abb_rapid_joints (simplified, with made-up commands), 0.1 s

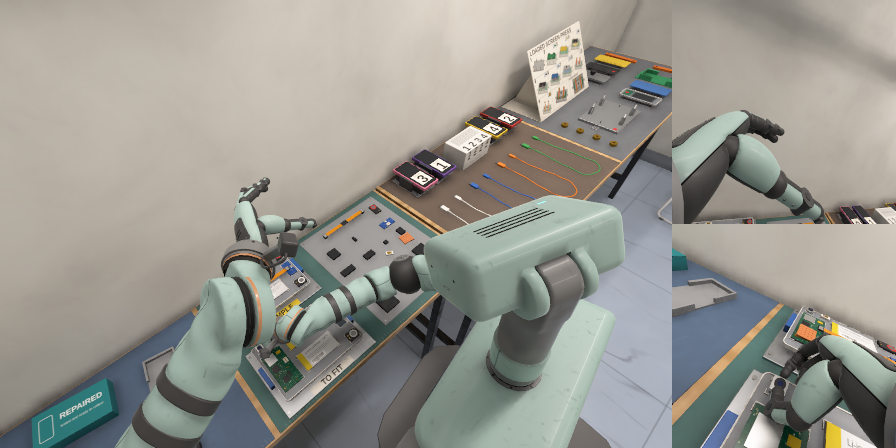R joints 61 5 -60 73 37 -81 120, 532 137 29, 7 41 -91, 98 -21 -2, 7, tips 15 25 90, 16 51 92, 5 38 55. L joints 91 75 -31 127 -116 58 -86, 392 47 563, 7 -93 -37, -97 2 -24, 81, tips 13 10 103, 18 -89 104, 3 -89 105. Torso joints 264. Base. Camera 58 286 942, 48 -49 -73, -76 -64 -7
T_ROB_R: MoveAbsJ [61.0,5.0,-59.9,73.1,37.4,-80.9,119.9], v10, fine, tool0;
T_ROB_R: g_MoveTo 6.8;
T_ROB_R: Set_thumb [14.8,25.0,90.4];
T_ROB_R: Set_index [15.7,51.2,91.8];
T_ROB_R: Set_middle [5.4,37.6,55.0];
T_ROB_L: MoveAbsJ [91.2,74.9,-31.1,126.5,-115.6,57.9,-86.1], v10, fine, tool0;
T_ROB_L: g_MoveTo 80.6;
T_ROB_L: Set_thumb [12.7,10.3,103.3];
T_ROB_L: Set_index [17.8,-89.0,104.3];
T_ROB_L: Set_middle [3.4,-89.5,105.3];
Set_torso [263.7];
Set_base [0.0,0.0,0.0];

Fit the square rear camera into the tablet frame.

T_ROB_R: MoveAbsJ [60.5,4.7,-59.6,72.8,37.2,-80.9,120.8], v20, fine, tool0;
T_ROB_R: g_MoveTo 0.0;
T_ROB_R: Set_thumb [14.8,27.8,88.7];
T_ROB_R: Set_index [16.2,47.8,90.0];
T_ROB_R: Set_middle [5.4,37.6,54.6];
Set_base [-0.1,0.0,0.0];
